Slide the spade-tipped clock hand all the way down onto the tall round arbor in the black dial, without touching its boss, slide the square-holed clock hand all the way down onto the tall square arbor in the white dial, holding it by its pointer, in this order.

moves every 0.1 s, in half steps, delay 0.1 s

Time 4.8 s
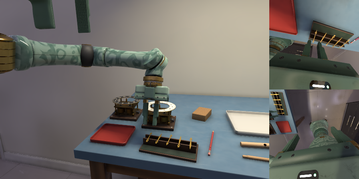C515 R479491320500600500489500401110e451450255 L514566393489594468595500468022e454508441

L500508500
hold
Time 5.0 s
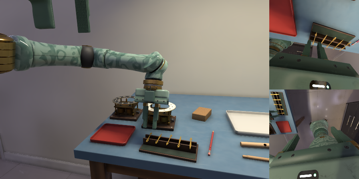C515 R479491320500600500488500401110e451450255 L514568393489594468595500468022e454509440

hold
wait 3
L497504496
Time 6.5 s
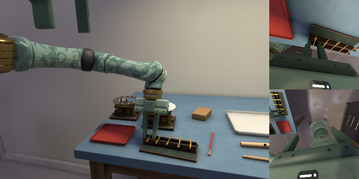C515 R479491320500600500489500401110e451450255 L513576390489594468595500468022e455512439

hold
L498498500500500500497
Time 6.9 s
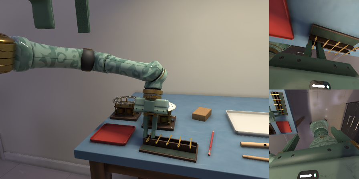C515 R479491320500600500488500401110e451450255 L513575390489594468595500468016e454512439

hold
L498500498500500500497
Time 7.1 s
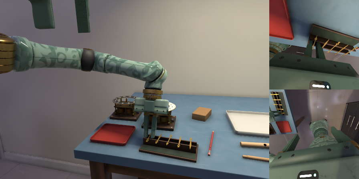C515 R479491320500600500488500401110e451450255 L513576390489594468595500468013e454512439

L498498498
L500498500500500500497
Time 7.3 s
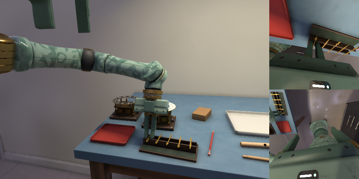C515 R479491320500600500488500401110e451450255 L513576390489594468595500468010e454512439

L500498500
L500498500500500500497
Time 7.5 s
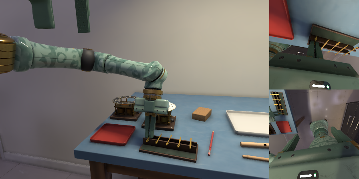C515 R479491320500600500488500401110e451450255 L513576390489594468595500468004e455512439

hold
hold
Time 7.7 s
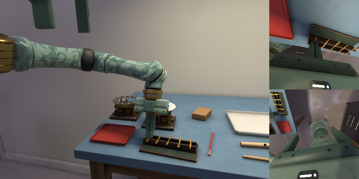C515 R479491320500600500488500401110e451450255 L513575390489594468595500468001e455512439

L498500498
hold
L498498500500500500507
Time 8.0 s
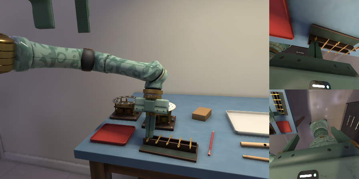C515 R479491320500600500489500401110e451450255 L513576390489594468595500468001e455512439

L500496500
L500490500
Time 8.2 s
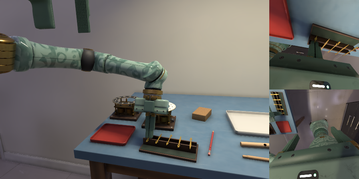C515 R479491320500600500488500401110e451450255 L513575390489594468595500468001e455512439

L498478502
L496462509
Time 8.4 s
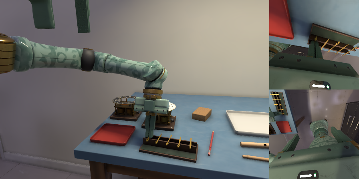C515 R479491320500600500488500401110e451450255 L513575390489594468595500468002e455512439

L495442517
L491428528
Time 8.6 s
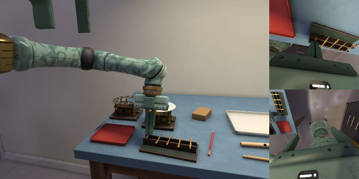C515 R479491320500600500488500401110e451450255 L513571391489594468595500468002e454510440

L486428544
L483438558
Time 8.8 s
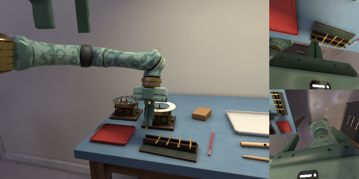C515 R479491320500600500489500401110e451450255 L512564394489594468595500468002e452508442

L479456578498500500500
L474472593
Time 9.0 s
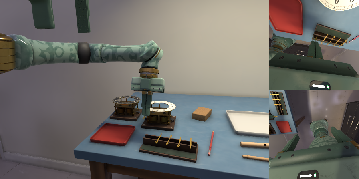C515 R479491320500600500489500401110e451450255 L511557400489594468595500468002e449505444

L471482602
L471488602
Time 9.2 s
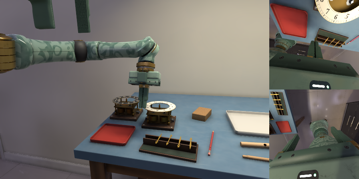C515 R479491320500600500488500401110e451450255 L508554410490594468595499468002e444503448

L472494604
L470498604
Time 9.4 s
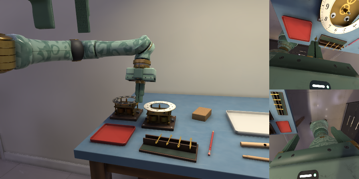C515 R479491320500600500488500401110e451450255 L505553420489594467595500468002e439503450

L470502604
L472506604
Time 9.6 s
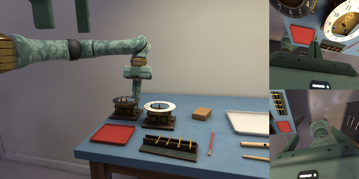C515 R479491320500600500488500401110e451450255 L503553431489594468595500468002e436502452

L472508604
L471510602
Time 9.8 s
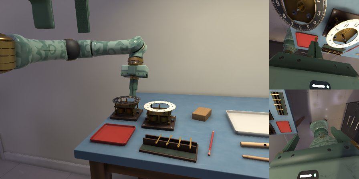C515 R479491320500600500489500401110e451450255 L499554445489594467595500468002e433502453

L474510593
L477510580502500500500
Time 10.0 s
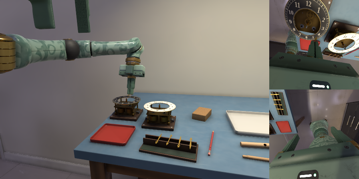C515 R479491320500600500489500401110e451450255 L497554453489594467595500468002e432502453

L483508556
L491504535
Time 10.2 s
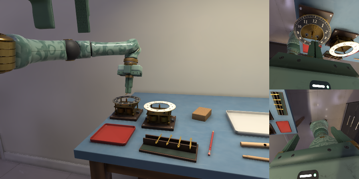C515 R479491320500600500489500401110e451450255 L494555462489594467595500468002e433502453

L497502515
L499500504
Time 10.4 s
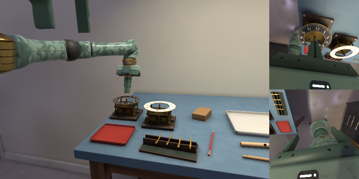C515 R479491320500600500489500401110e451450255 L493556466489594468595500468002e434503453

hold
hold
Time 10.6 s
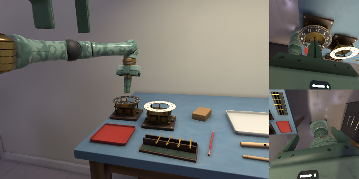C515 R479491320500600500488500401110e451450255 L493556467489594468595500468002e434503452

L500498498500500498504
hold
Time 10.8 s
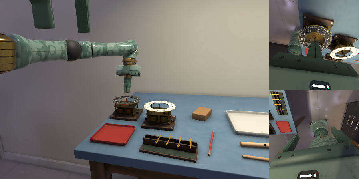C515 R479491320500600500488500401110e451450255 L493556467489594468595500468002e434503452

hold
hold
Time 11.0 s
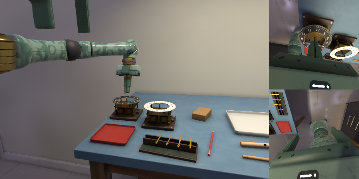C515 R479491320500600500489500401110e451450255 L493556467490594468595500468001e433503453

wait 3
L500500500
hold
L500498500
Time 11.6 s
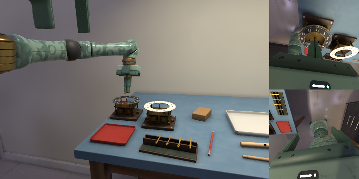C515 R479491320500600500489500401110e451450255 L493556467490594468595500468001e433503453

L500498500
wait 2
L500502500
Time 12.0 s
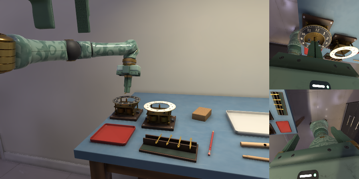C515 R479491320500600500489500401110e451450255 L493556467490594468595500468001e434503452

L500506502
L502510502
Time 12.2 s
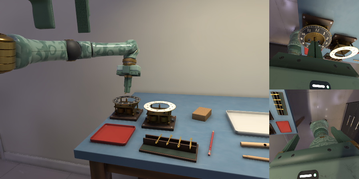C515 R479491320500600500489500401110e451450255 L494557467490594468595499468001e434503452

L503514504
L503512504
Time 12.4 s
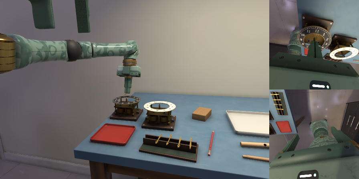C515 R479491320500600500488500401110e451450255 L494558467490594468595500468001e434503452

L502508502
L502504500
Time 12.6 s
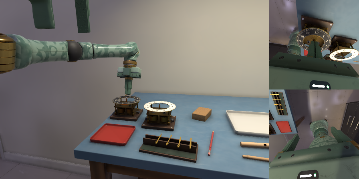C515 R479491320500600500488500401110e451450255 L494559468490594468595500468001e435504452

hold
hold
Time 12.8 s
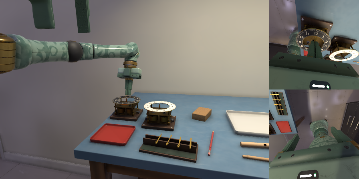C515 R479491320500600500489500401110e451450255 L494560468490594468595500468001e436504452

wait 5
L498502498
L498504498
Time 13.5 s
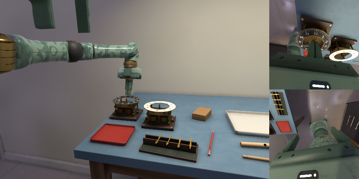C515 R479491320500600500488500401110e451450255 L494560468490594468595500468001e436504452

L498506500
L500506500
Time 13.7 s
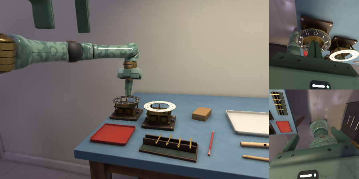C515 R479491320500600500489500401110e451450255 L494560468490594468595499468001e436504452

L500506500
L498506500
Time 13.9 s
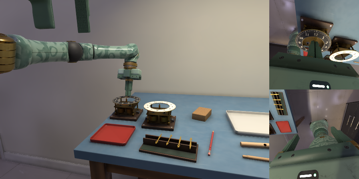C515 R479491320500600500489500401110e451450255 L494561468490594468595500468001e436504452

L498506500
L498506500
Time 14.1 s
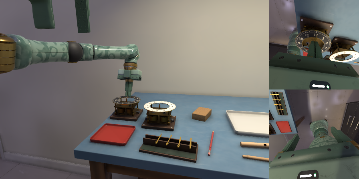C515 R479491320500600500489500401110e451450255 L494562468490594468595500468001e436504451

L500508500
hold
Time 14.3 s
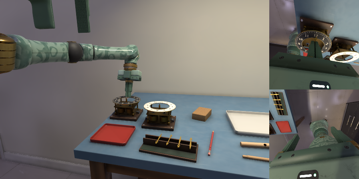C515 R479491320500600500488500401110e451450255 L494563468490594468595499468001e436505452

L500504500
hold
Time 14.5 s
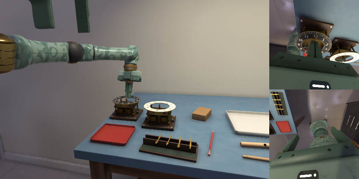C515 R479491320500600500489500401110e451450255 L494564468490594468595499468001e436505451

hold
hold
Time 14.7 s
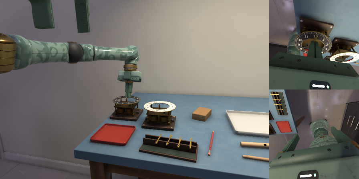C515 R479491320500600500489500401110e451450255 L494564468490594468595499468001e436505451

L498500500500500500513
hold
hold
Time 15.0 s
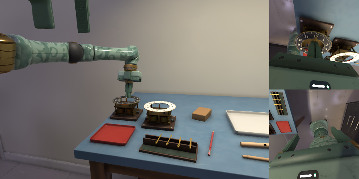C515 R479491320500600500489500401110e451450255 L494564468489594468595499468013e436505451

hold
L500494500
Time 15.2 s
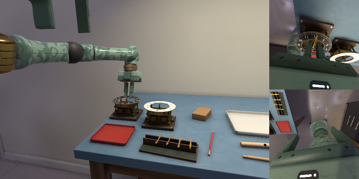C515 R479491320500600500488500401110e451450255 L494564468489594468595500468014e436505451

L500486500
L500474498
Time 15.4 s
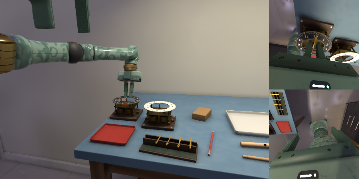C515 R479491320500600500488500401110e451450255 L494563468489594468595500468014e436505451

L498462498
L498460498
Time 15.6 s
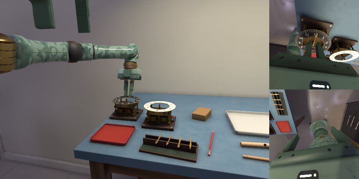C515 R479491320500600500488500401110e451450255 L494560468490594468595500468014e436504452

L500468500
L500480500
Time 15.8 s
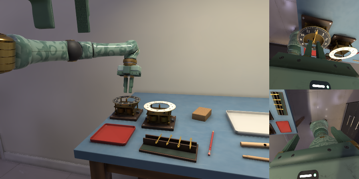C515 R479491320500600500488500401110e451450255 L494555468490594468595499468014e435503452

hold
hold
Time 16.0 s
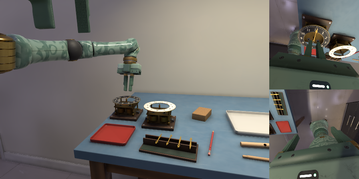C515 R479491320500600500488500401110e451450255 L494554468490594468595499468014e435503452

hold
L504498489
L511498475
